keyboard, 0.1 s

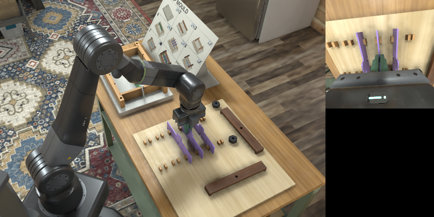R 89 1029 808, 0 100 0, 89 0 45, 3. Base. Camera 1084, 0 75 67, 100 1 0

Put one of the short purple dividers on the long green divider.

> r13 x3
